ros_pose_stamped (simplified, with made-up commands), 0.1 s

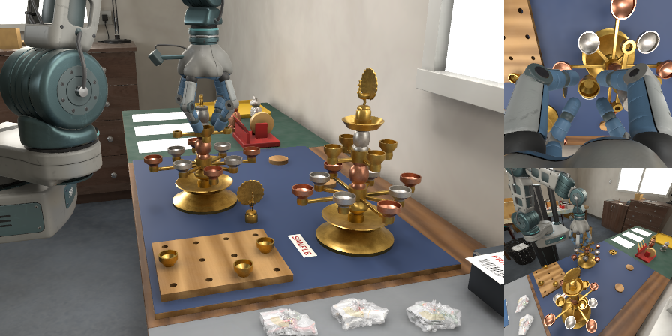R 445 107 216, 0 0 -100, 71 70 0, 41, tips 0 -30 157, 30 0 157, 0 30 157, -30 0 157. Base. Camera 270 -872 460, 25 91 -33, 96 -27 0
pose: {position: {x: 0.4447, y: 0.1066, z: 0.2158}, orientation: {x: -0.388, y: -0.922, z: 0.000, w: 0.000}}
gripper: {position: 0.0412}
thumb: {thumb_x: 0.0000, thumb_y: -0.0301, thumb_z: 0.1572}
index: {index_x: 0.0298, index_y: 0.0000, index_z: 0.1570}
middle: {middle_x: 0.0000, middle_y: 0.0301, middle_z: 0.1572}
ring: {ring_x: -0.0299, ring_y: 0.0000, ring_z: 0.1569}
base: {forward: 0.0000, left: 0.0000, turn_left: 0.000}

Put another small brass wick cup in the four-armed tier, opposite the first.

pose: {position: {x: 0.4482, y: 0.0907, z: 0.2319}, orientation: {x: -0.382, y: -0.924, z: 0.000, w: 0.000}}
gripper: {position: 0.0465}
thumb: {thumb_x: 0.0000, thumb_y: -0.0332, thumb_z: 0.1577}
index: {index_x: 0.0329, index_y: 0.0000, index_z: 0.1576}
middle: {middle_x: 0.0000, middle_y: 0.0326, middle_z: 0.1572}
ring: {ring_x: -0.0330, ring_y: 0.0000, ring_z: 0.1578}
base: {forward: 0.0001, left: 0.0000, turn_left: 0.000}
